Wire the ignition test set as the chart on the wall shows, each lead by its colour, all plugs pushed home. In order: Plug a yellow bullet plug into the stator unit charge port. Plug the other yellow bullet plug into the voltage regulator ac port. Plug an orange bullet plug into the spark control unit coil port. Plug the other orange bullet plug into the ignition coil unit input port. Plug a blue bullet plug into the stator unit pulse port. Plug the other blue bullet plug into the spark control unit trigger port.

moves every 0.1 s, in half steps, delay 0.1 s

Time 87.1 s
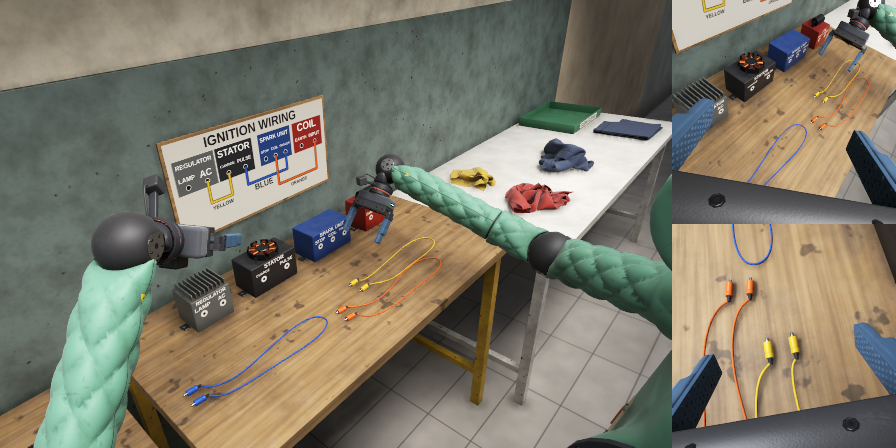C528 R509671543455575451427500568110e627660490 L437601430518546587598503478110e417660291

hold
hold
R504498498
R504498496
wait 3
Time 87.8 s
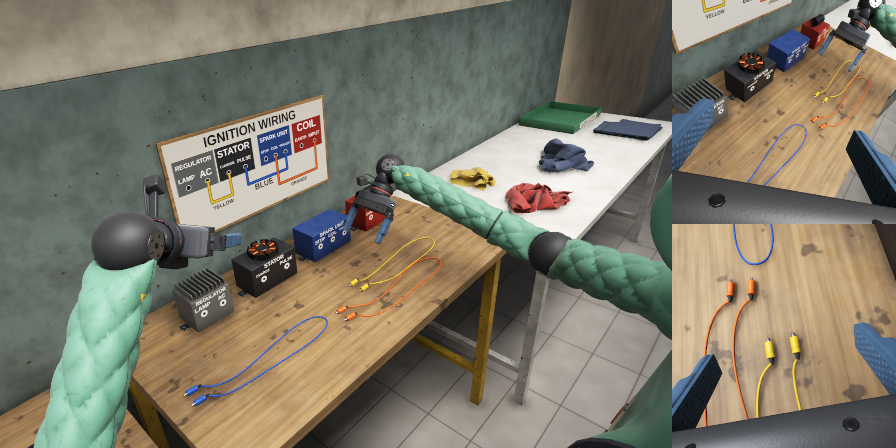C528 R510670543455575451427500568110e627660490 L437601430518546587598503478110e417660291

R498514494500500500460
R492534488500500500460
R488568482500500500460
R486590482
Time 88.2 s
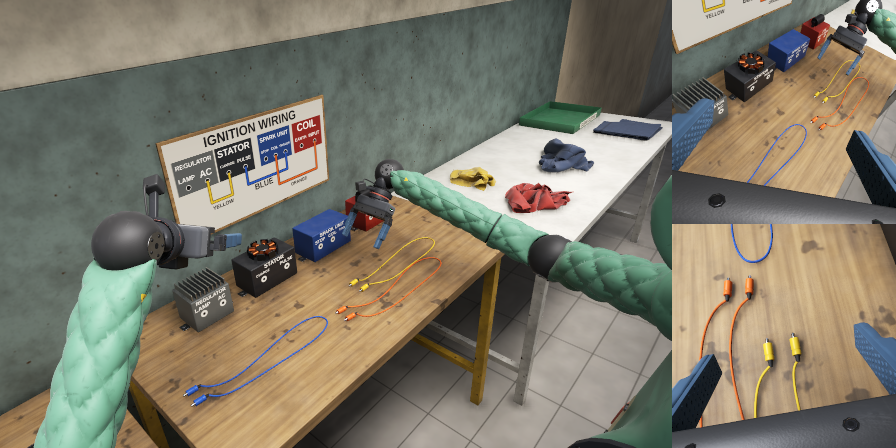C528 R508676542455575451427500568110e627662490 L437601430518546587598503478110e417660291

R488598484
R488586486500500500460
R492560488500500500460
R494534490502500500474
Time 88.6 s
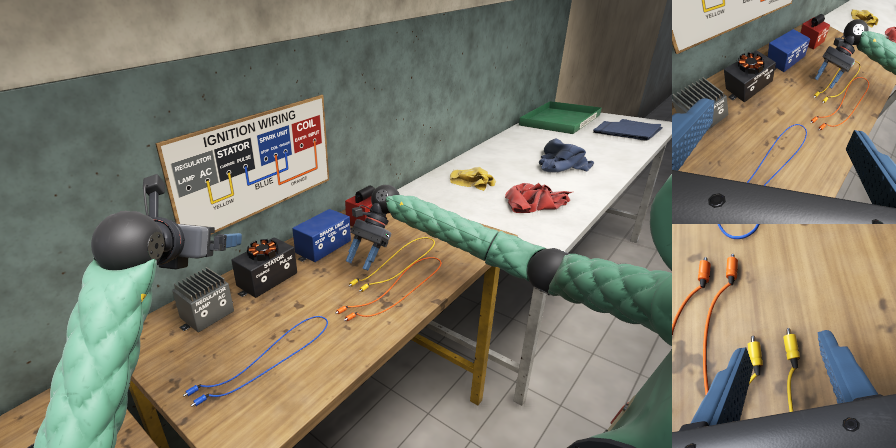C528 R505695539455575451426500568045e626669486 L437601430518546587598503478110e417660291

R500516494
hold
hold
hold
R498510498
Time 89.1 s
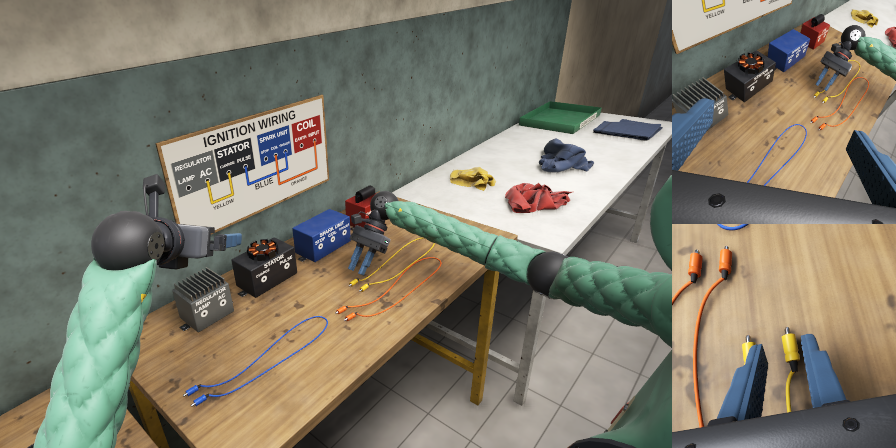C528 R505698538455575451426500568029e626671485 L437601430518546587598503478110e417660291

R494522494
R494532494
R496530498e482514490
R498524498
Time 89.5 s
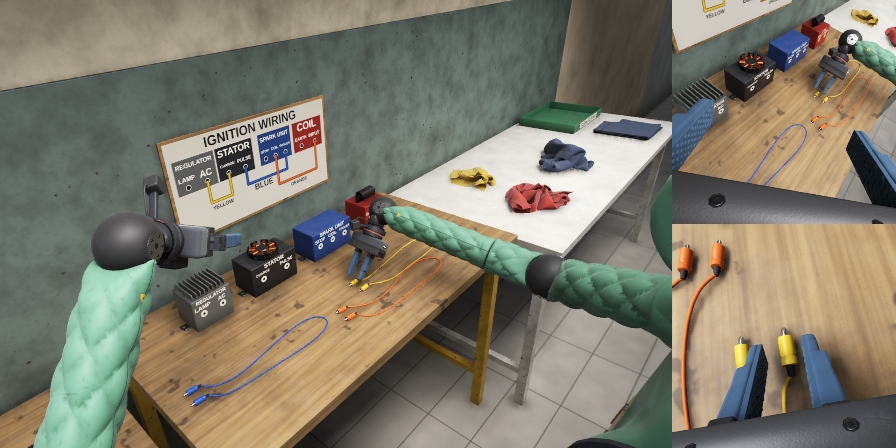C528 R503703537455575451426500568029e625673484 L437601430518546587598503478110e417660291

R500516498
R502508498
hold
hold
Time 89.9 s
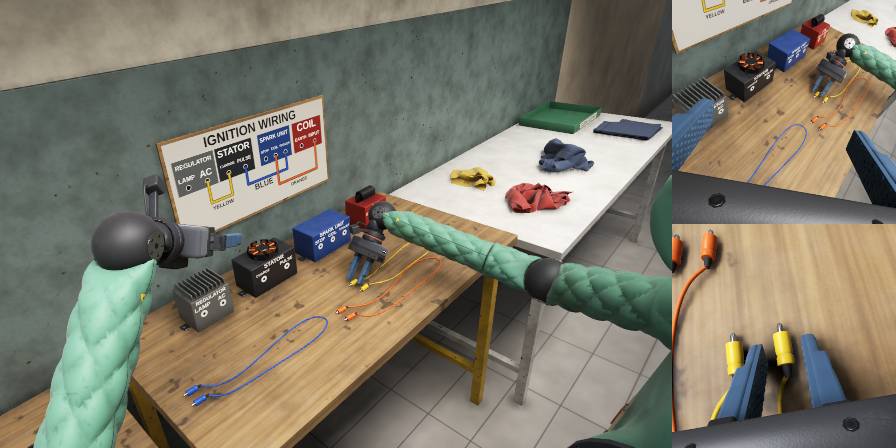C528 R503706537455575451427500568029e624675483 L437601430518546587598503478110e417660291

R502498500500500500471
hold
hold
hold
hold
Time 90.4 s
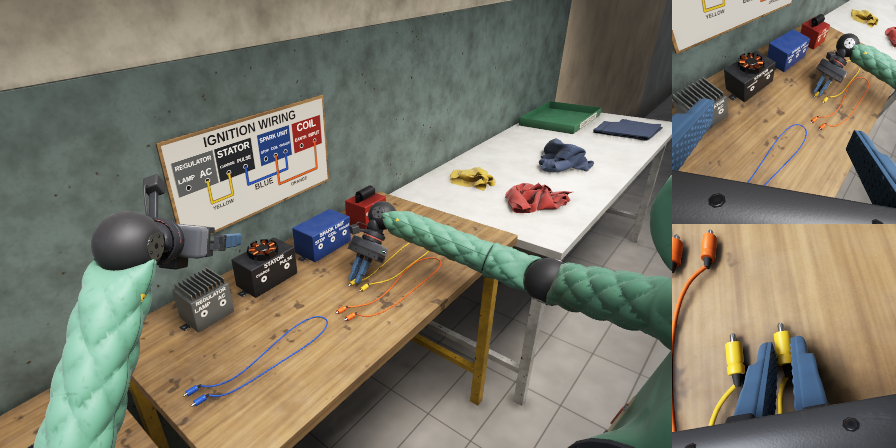C528 R503706537455575451426500568013e624675483 L437601430518546587598503478110e417660291

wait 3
R502492498
R500484496
R496472494500504500500
R490464490500510500500
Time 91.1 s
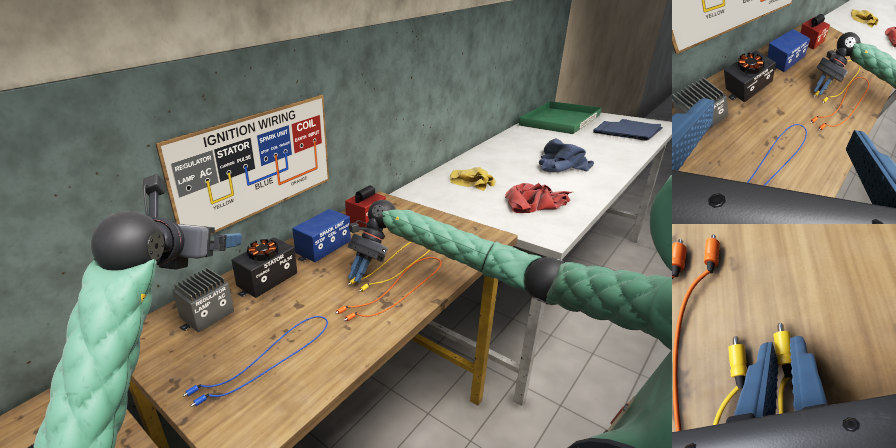C528 R503704537455575452427500568013e624674484 L437601430518546587598503478110e417660291

R480458486500518502500
R472458482500528502500
R466464480500536500500
R462470478500538500500
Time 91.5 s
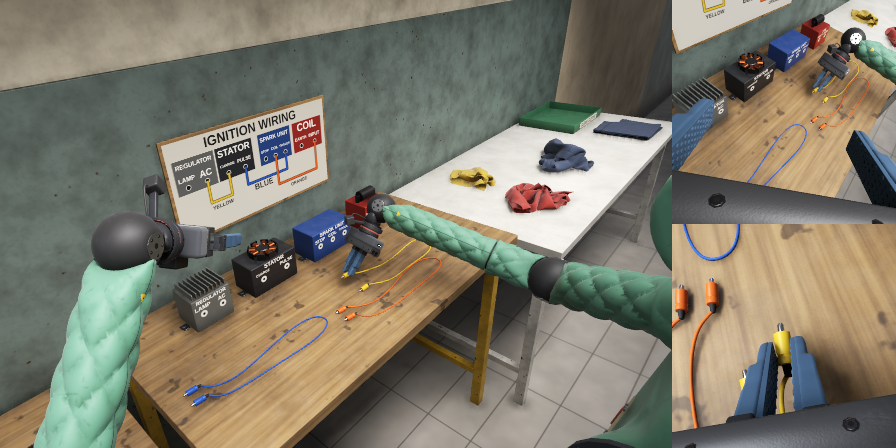C528 R498696534448575459439500579013e626674484 L437601430518546587598503478110e417660291

R458474476498538502500
R456478476500538502500
R454482478500538502500
R454486476500538502500e482518488
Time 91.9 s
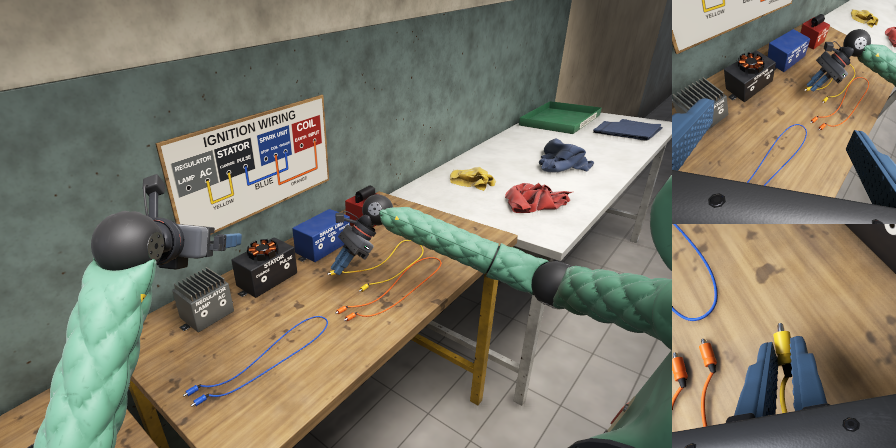C528 R488691530439575475463500593013e628677483 L437601430518546587598503478110e417660291

R454490478500538500500
R454492478500538500500
R452492480500540502500
R454494480500538502500
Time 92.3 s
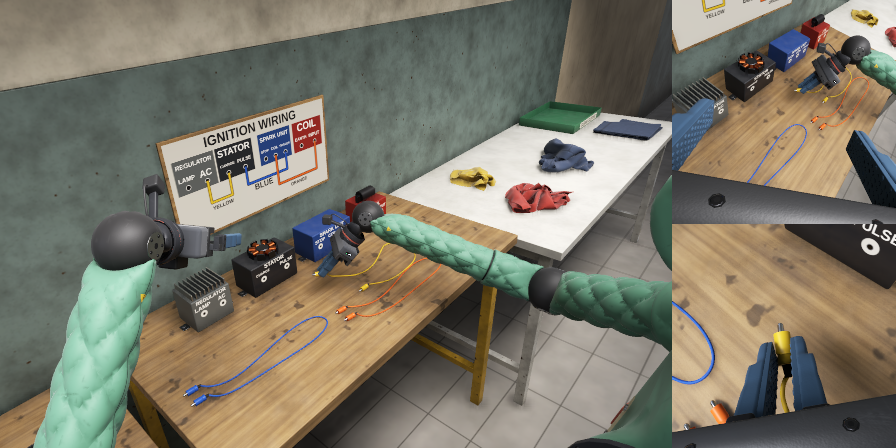C528 R478689525434575493490501600013e625680481 L437601430518546587598503478110e417660291

R454496482500538500500
R454500484502538500500
R452502484502538500500
R454502486500538500500
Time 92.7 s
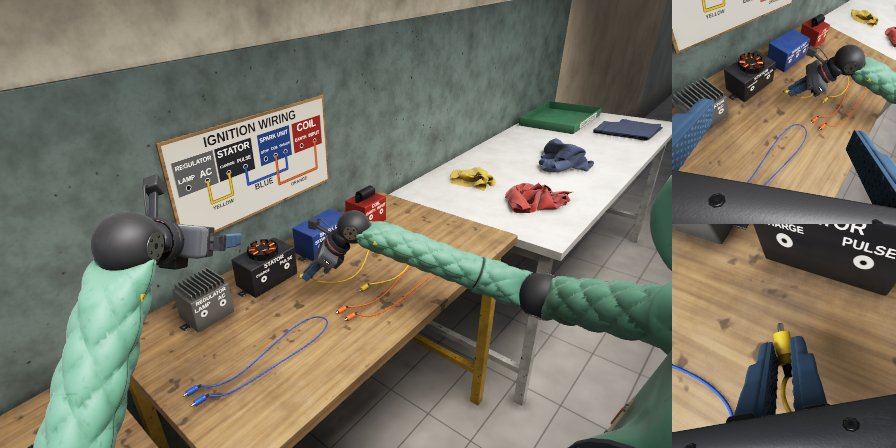C528 R467689522435575512518500598013e619682478 L437601430518546587598503478110e417660291

R452504488500538500500e438512474
R454506494500538500500
R452510496500540500500
R454510500502540500500
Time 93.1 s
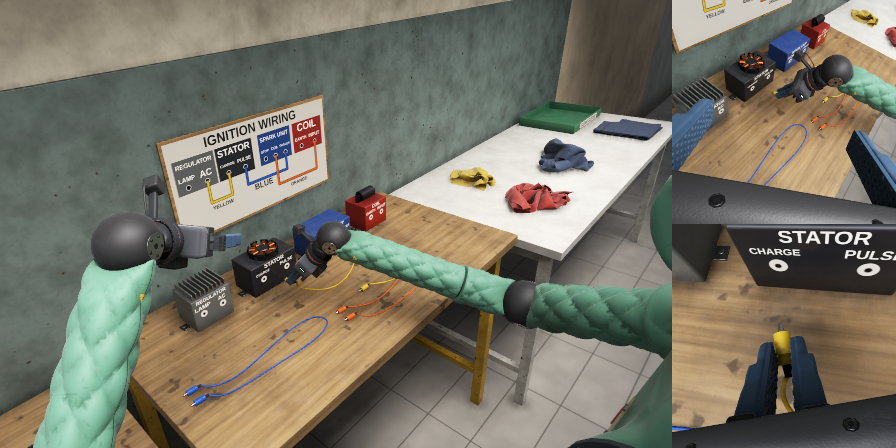C528 R456691521441575529545501589013e607684474 L437601430518546587598503478110e417660291

R456512504502538500500
R458516508502534500500e438484484
R466516512500524500500e456468500
R478510516500514500500e474460512
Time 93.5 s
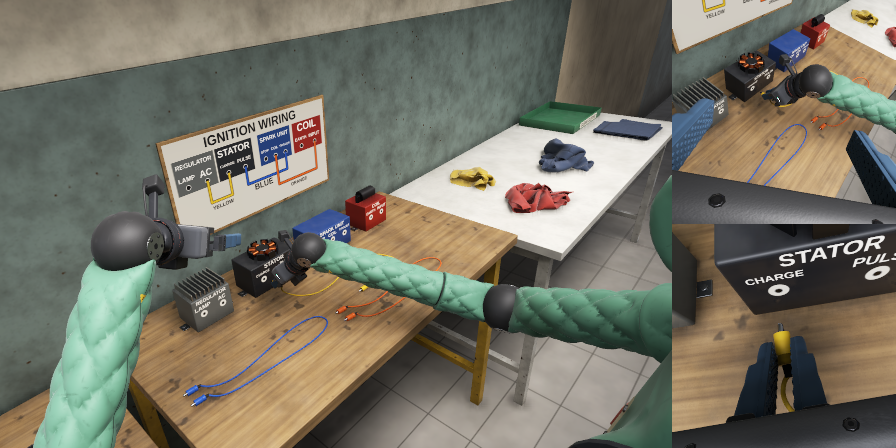C528 R447694522451575544566500575012e594683470 L437601430518546587598503478110e417660291

R486506512e486464514
R492504506e492474512
R500502502
hold
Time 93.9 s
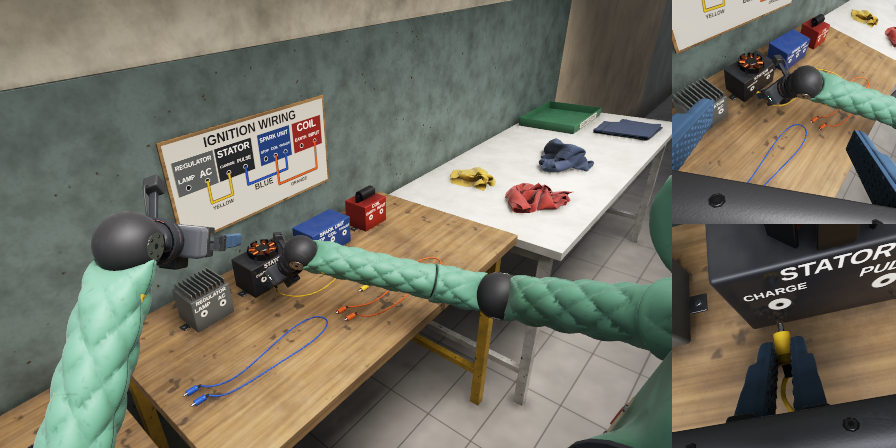C528 R443696524452575546569500572013e591676473 L437601430518546587598503478110e417660291

hold
hold
hold
R504498502
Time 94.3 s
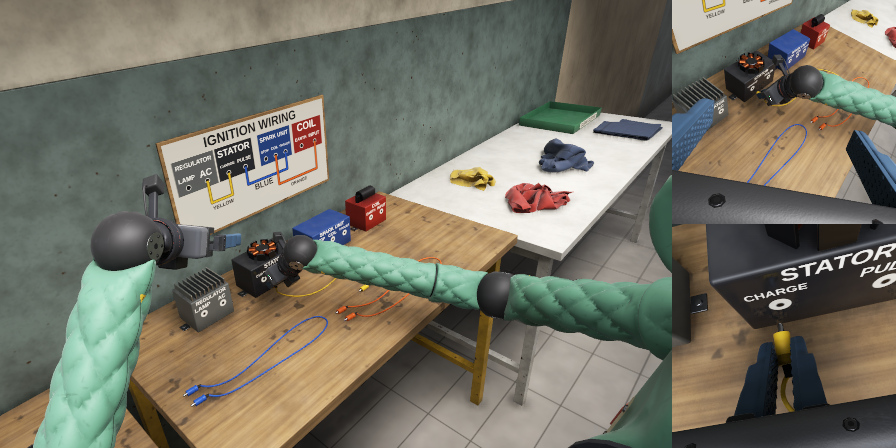C528 R443696524452575546569500572013e591675473 L437601430518546587598503478110e417660291

hold
hold
hold
hold
R496498508
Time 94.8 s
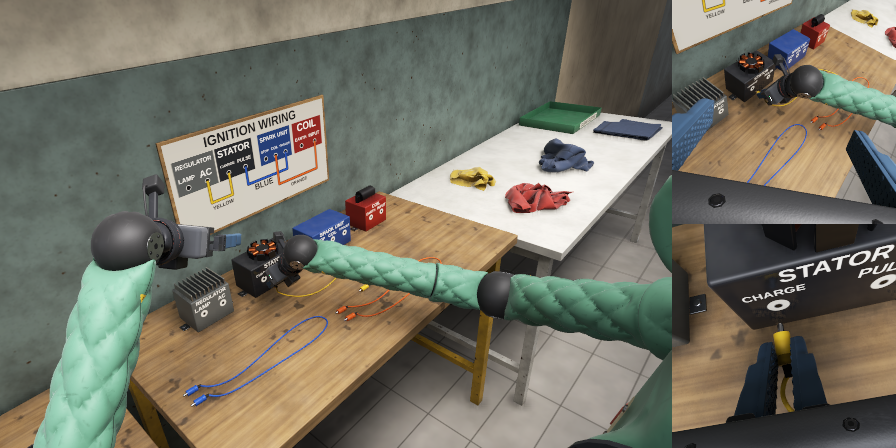C528 R444696525452575546569500572013e591675473 L437601430518546587598503478110e417660291

R490500516
R490500514
R492500510
R492498508
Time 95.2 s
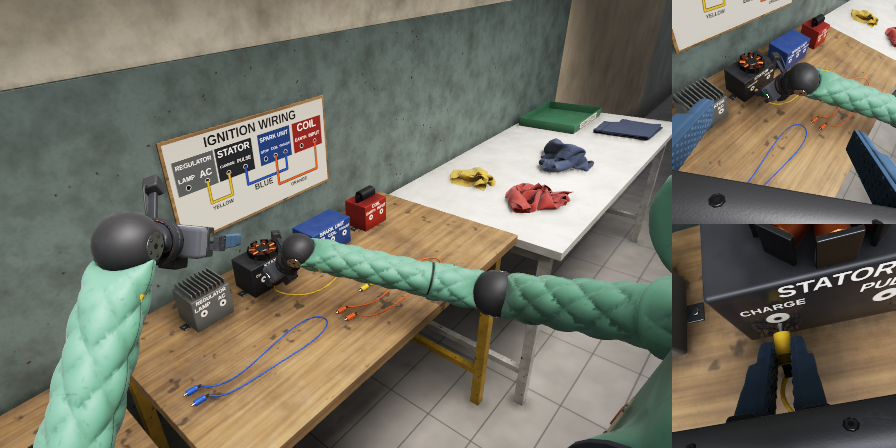C528 R442696527452575546569500572013e589674473 L437601430518546587598503478110e417660291

R492498510
R492498510
R492498512
R490498512e484486498
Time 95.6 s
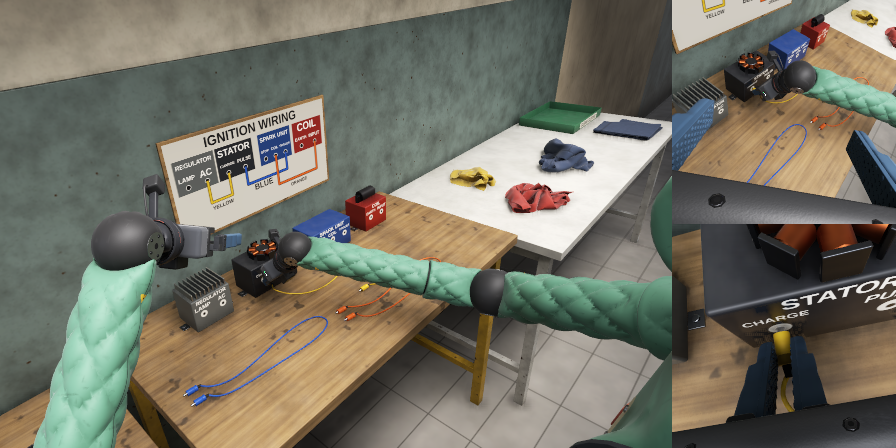C528 R440696529453576545569500572013e586673472 L437600430518546587598503478110e417660291

R490498514e486480502
R492498510e490484502
hold
hold
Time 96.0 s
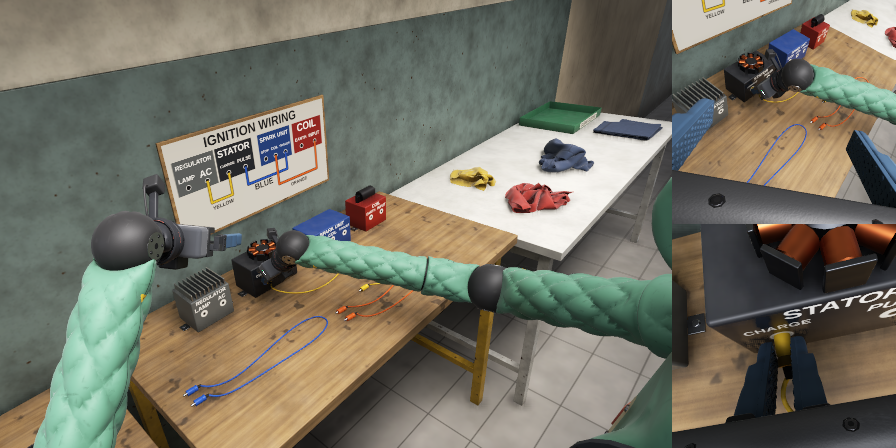C528 R439696530453576545569500572013e585670473 L437601430518546587598503478110e417660291

hold
R500498506
R502498504502500504516
hold
hold
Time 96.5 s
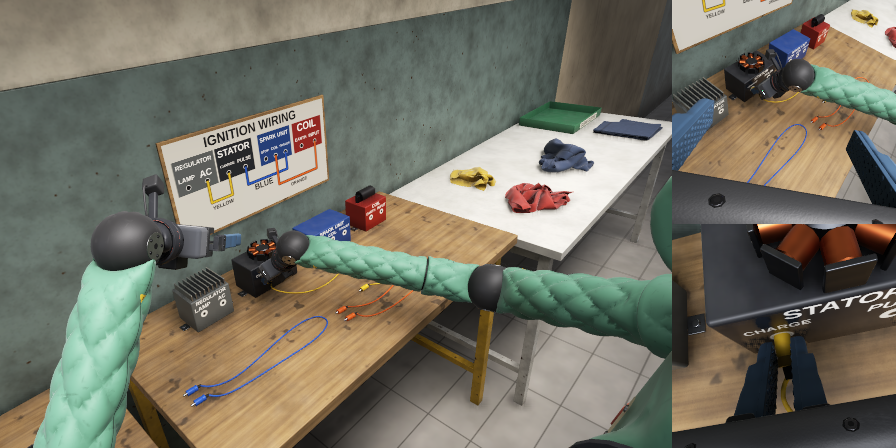C528 R439696530453576545569500572013e586670473 L437601430518546587598503478110e417660291

hold
R504496498
R508492494
R514486492
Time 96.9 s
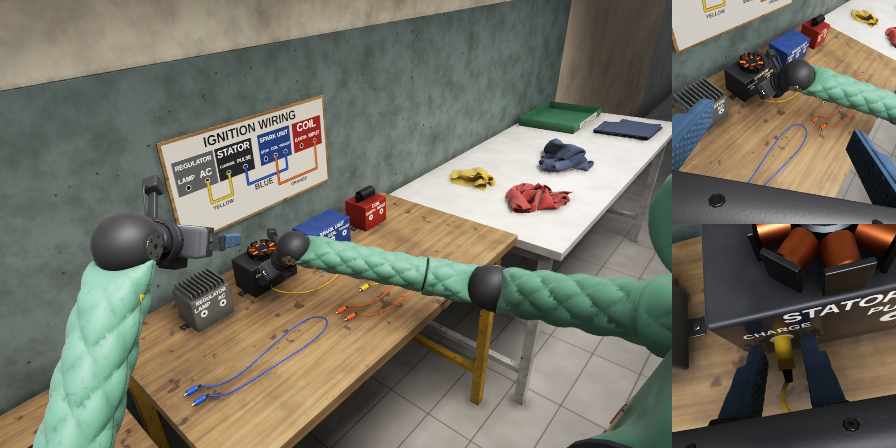C528 R439696530452575545569500572029e586670473 L437601430518546587598503478110e417660291

R528474488500498500500
R542464484500494500500
R556462486500484500500
R564468490500472500500
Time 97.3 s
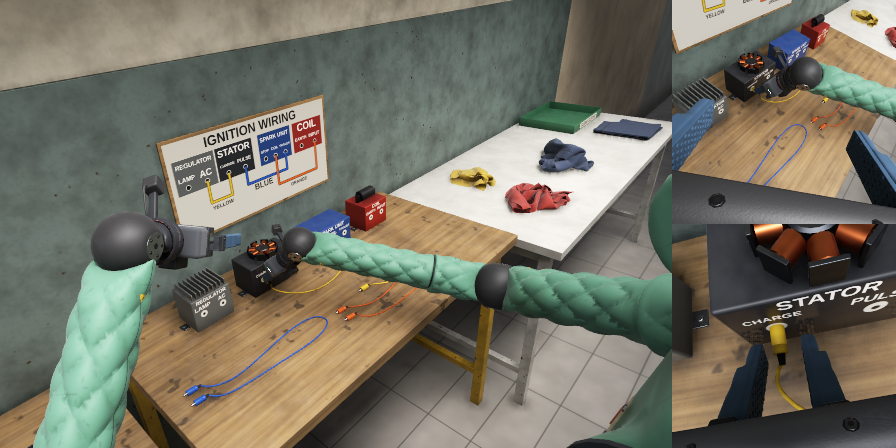C528 R444691528451575545568500574029e592671476 L437601430518546587598503478110e417660291

R570474494500464500500
R572478498500462500500
R572482502498460500500
R574486504498458500500
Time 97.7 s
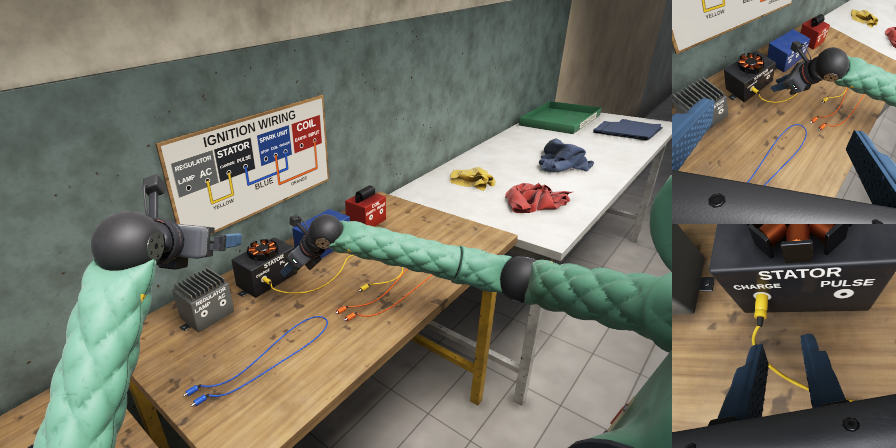C528 R457685526442575533549500587029e609671482 L437601430518546587598503478110e417660291

R574490508500460500500
R576494510500460500500
R574498508498460500500
R574500510498458500500
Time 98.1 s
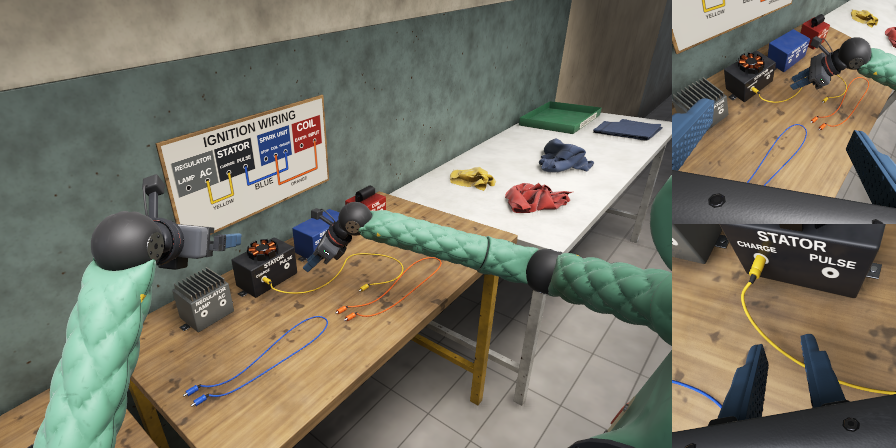C528 R472683527436575515522500597029e626669486 L437601430518546587598503478110e417660291

R576504512500458500500
R578506514500458500500
R576510512500460500500
R576512514498460500500
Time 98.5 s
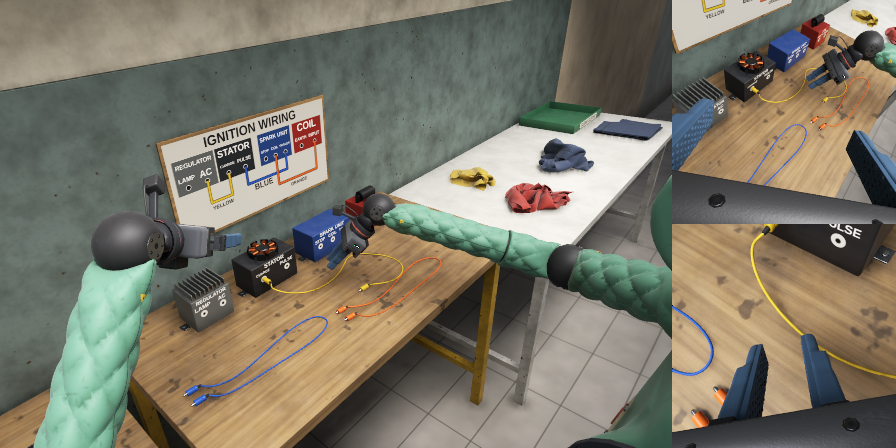C528 R488684529434575496493500600029e639668488 L437601430518546587598503478110e417660291

R574520512498460498500
R572524514500460498500
R568530510500460500500
R560536508500460500500
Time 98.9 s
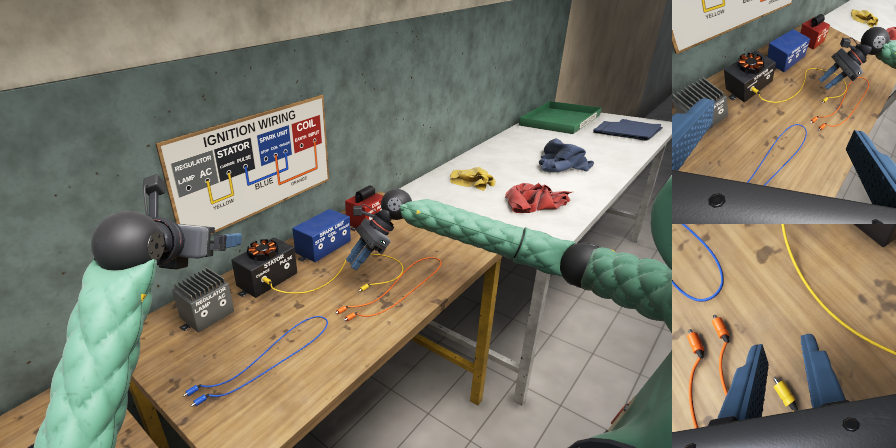C528 R503687532438575477465500593029e647667488 L437601430518546587598503478110e417660291

R544542502500460500500
R526540496500462498500
R512530492500470498500
R504516492500480500500
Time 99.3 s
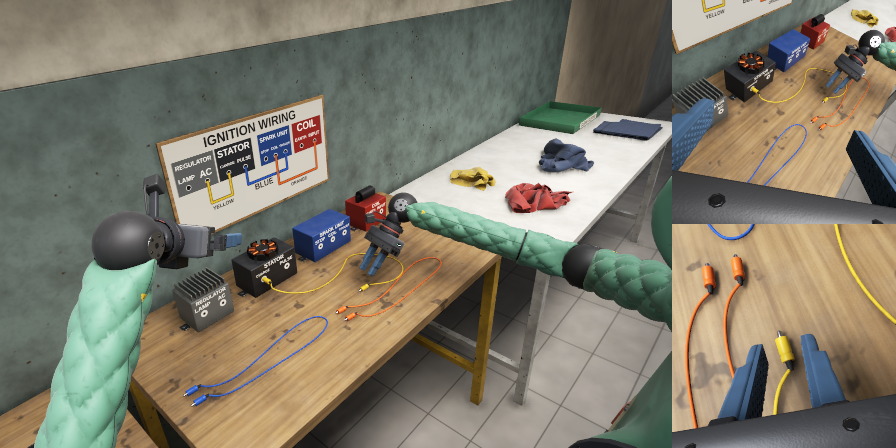C528 R513696532447575460440500580029e647668487 L437601430518546587598503478110e417660291

R502506494500490500500
hold
hold
R502500500500500500500
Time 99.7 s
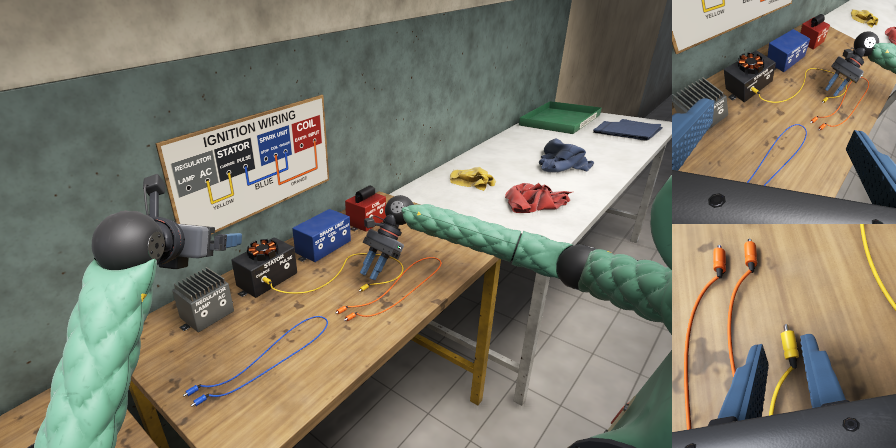C528 R513698531451575455432500574029e645669488 L437600430518546587598503478110e417660291

R500502500
R496512496
R494522494
R492530492
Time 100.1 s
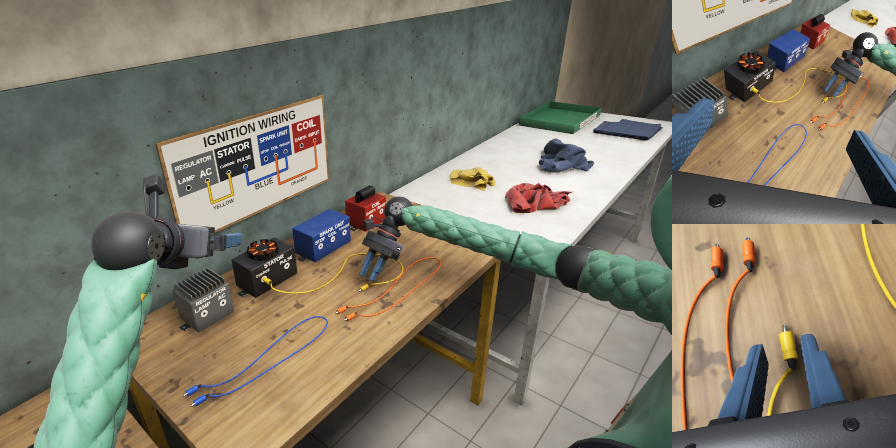C528 R512700531451575455432500574029e644669487 L437601430518546587598503478110e417660291

R494530494500498500500
R496524496
R500516498
R502508498
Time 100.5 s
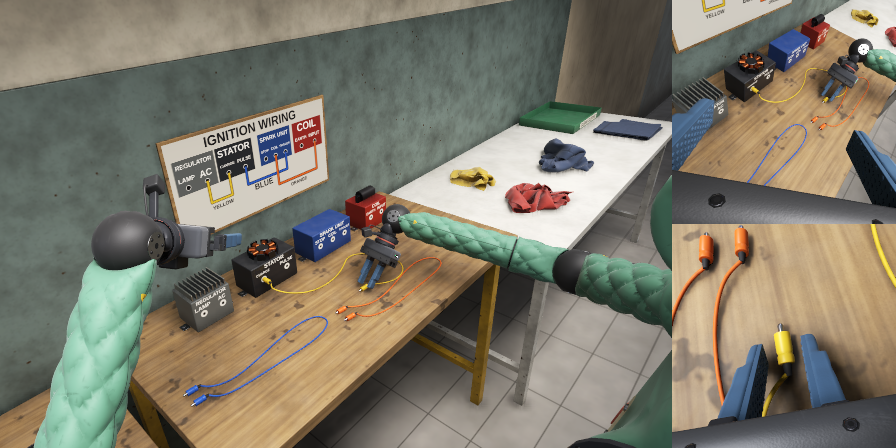C528 R511705530452575455432500573029e643671486 L437601430518546587598503478110e417660291

R502502498
hold
R502498498500500500471
hold
hold
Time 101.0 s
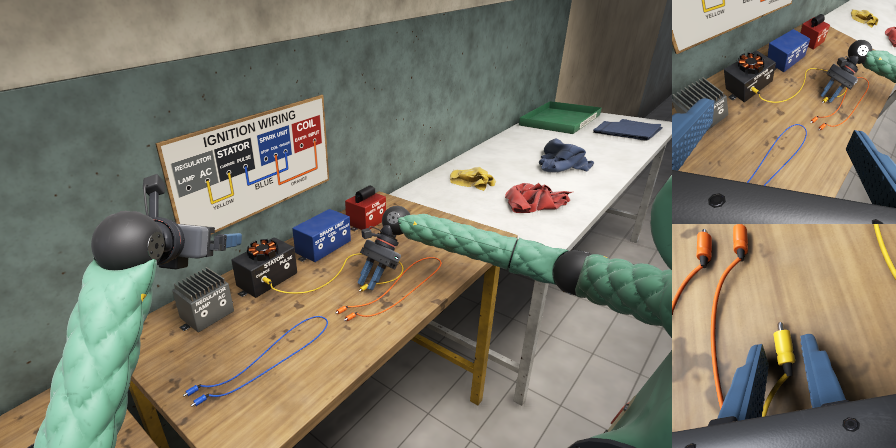C528 R511706530452575455432500573027e643672486 L437601430518546587598503478110e417660291

hold
hold
hold
hold
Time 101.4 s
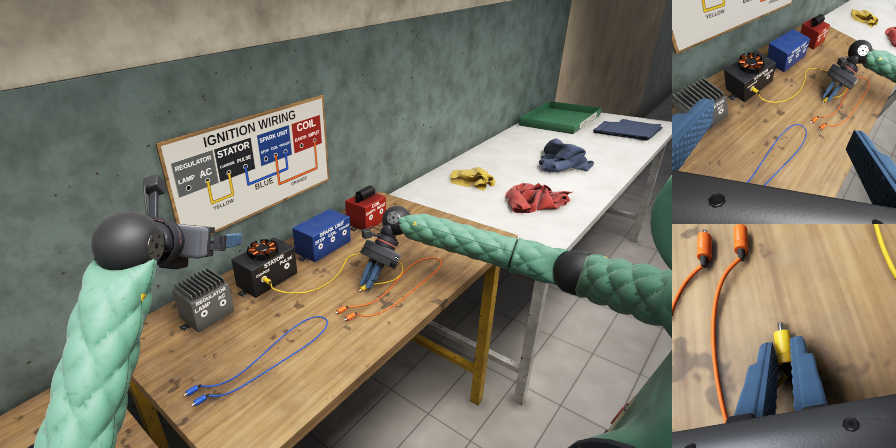C528 R511706530452575455432500573013e643671486 L437601430518546587598503478110e417660291

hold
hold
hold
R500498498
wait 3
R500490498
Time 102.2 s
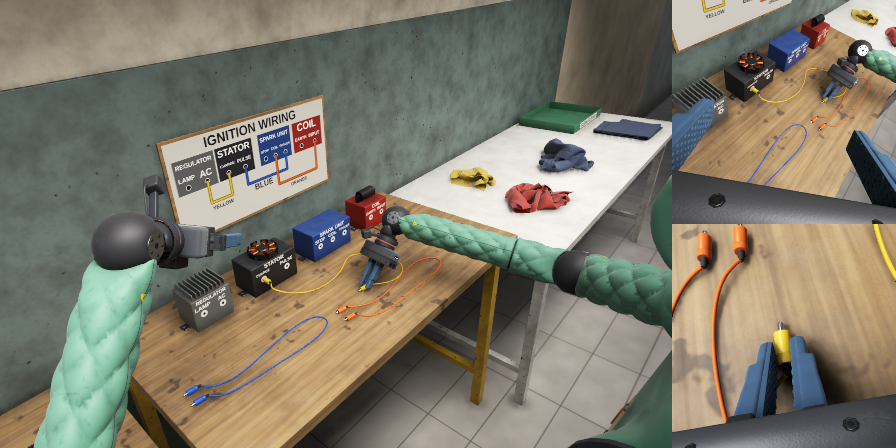C528 R511706530452575455432500573013e642671486 L437601430518546587598503478110e417660291

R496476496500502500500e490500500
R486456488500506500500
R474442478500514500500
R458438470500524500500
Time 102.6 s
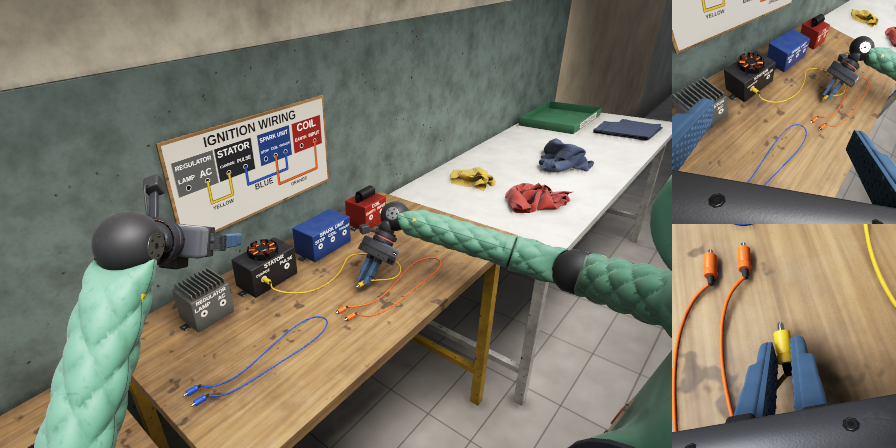C528 R508700528451575456434501575013e642671486 L437601430518546587598503478110e417660291

R446446464500532502500
R436456458500536502500
R430462454500538502500
R428472454500538500500
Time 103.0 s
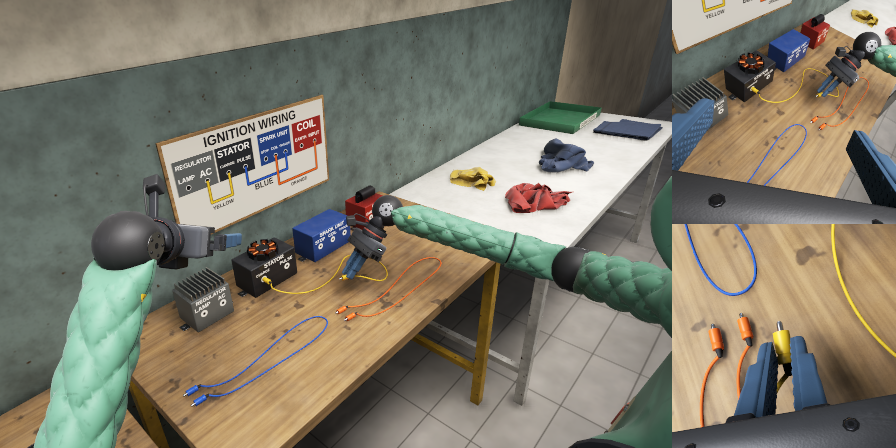C528 R496689521442575469453501588013e641670487 L437601430518546587598503478110e417660291

R426478454500540500500
R424484454500540502500
R424488454502538502500e448512488
R424492456502538502500
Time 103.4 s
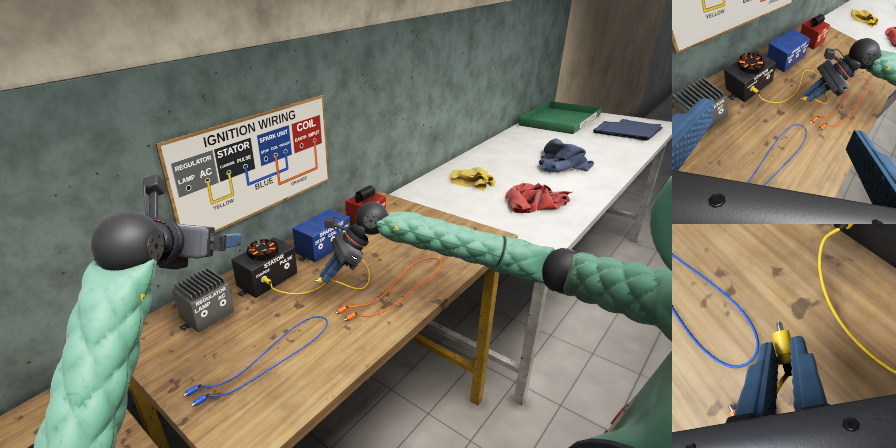C528 R480685512435575487480501598013e635670487 L437601430518546587598503478110e417660291

R424496456500538500500
R426500460500538500500
R424502462500538500500
R422502464500540502500
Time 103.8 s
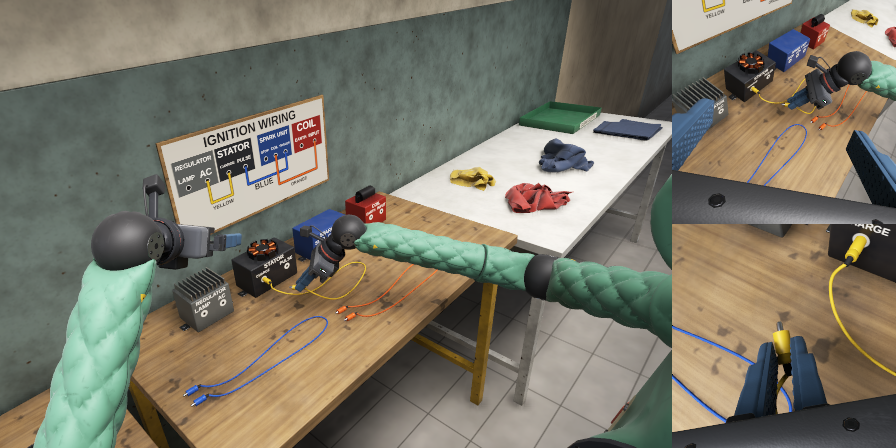C528 R463685504434575505508500600013e622672484 L437601430518546587598503478110e417660291

R422506466502540502500
R420508468502538500500
R420510472500538500500
R422514478500538500500
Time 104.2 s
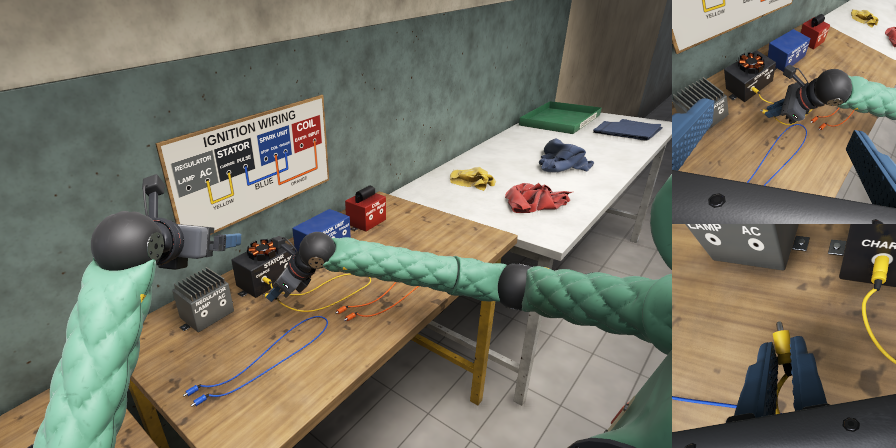C528 R445687497438575523535500594013e604674479 L437601430518546587598503478110e417660291

R422520484502540500500
R424522492502538500500
R428524500500536500500e408466466
R442524512500530500500e426446484
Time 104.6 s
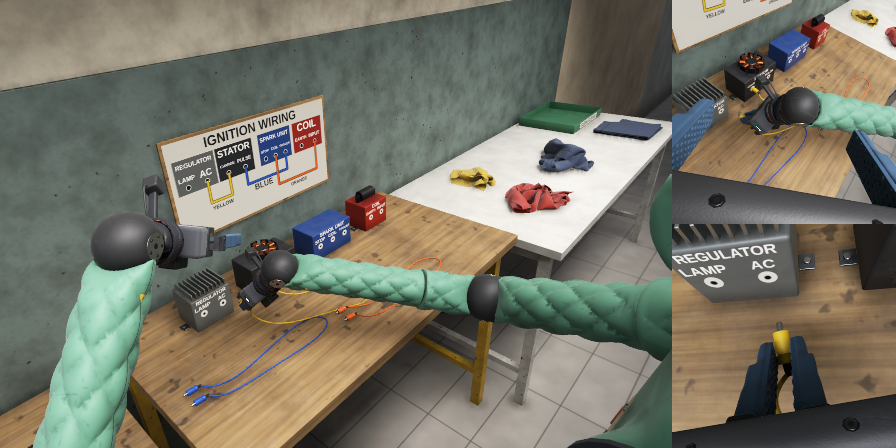C528 R428692495447575539560500580013e583674469 L437601430518546587598503478110e417660291

R456518520500520500500e446444492
R474514516500508500500e464462494
R488506512e478474498
R496502506e488486498
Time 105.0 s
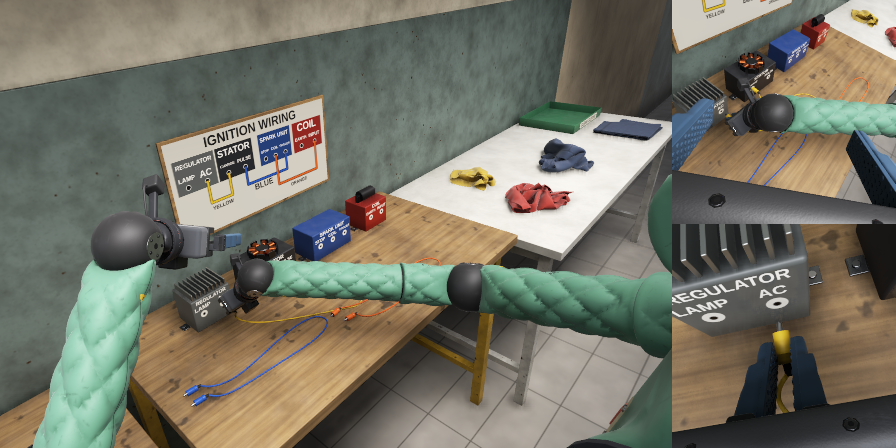C528 R419696499452575546569500572013e571664468 L437601430518546587598503478110e417660291

hold
hold
hold
hold
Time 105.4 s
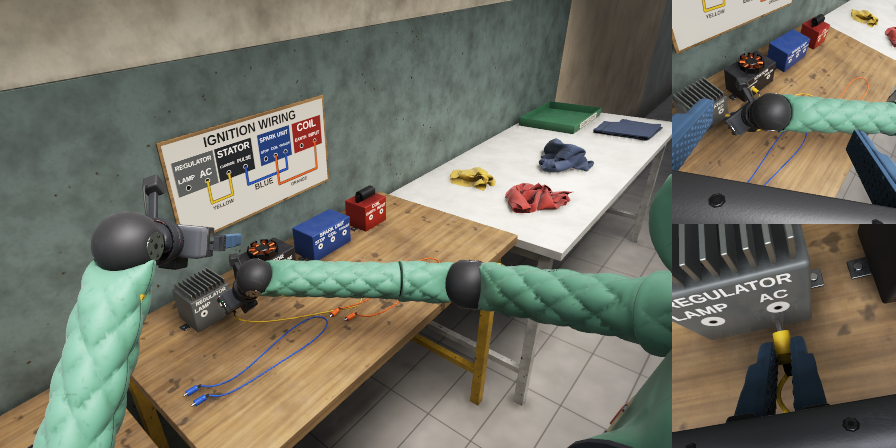C528 R418696499452575546569500572013e570662468 L437601430518546587598503478110e417660291

hold
hold
hold
hold
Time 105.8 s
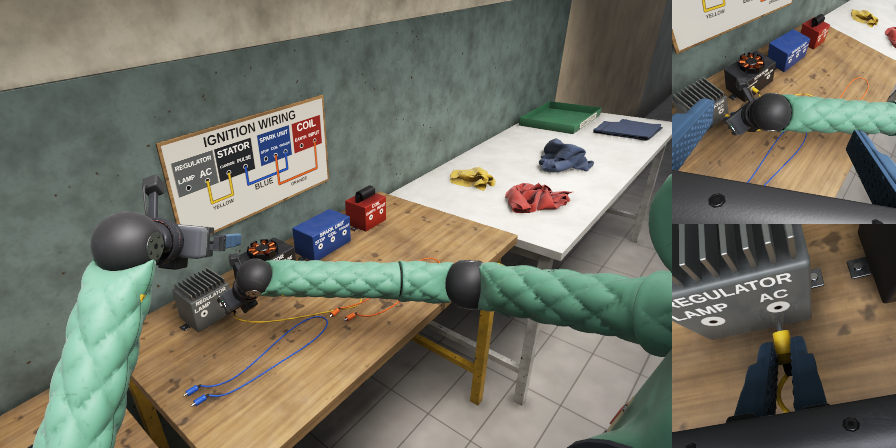C528 R418696499452575546569500572013e570662468 L437601430518546587598503478110e417660291

hold
hold
hold
R498498506494502494500
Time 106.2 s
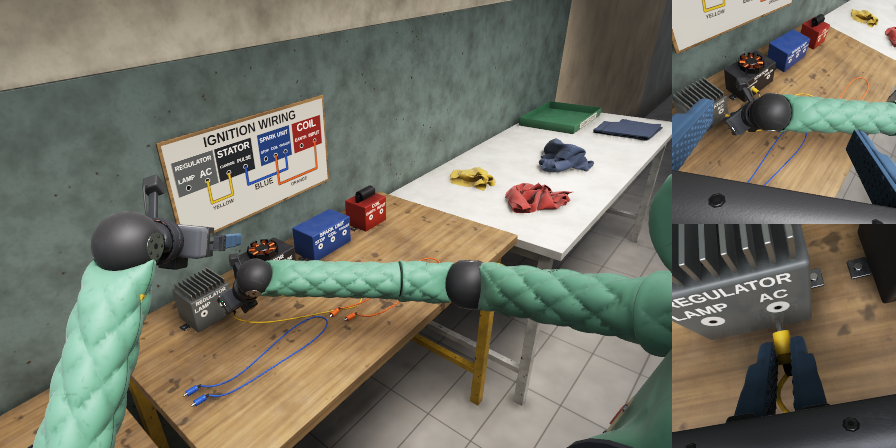C528 R418696499452575546569500572013e570662468 L437601430518546587598503478110e417660291

R492498512488502486500
R490496512490500488500
R492498510
R494498510
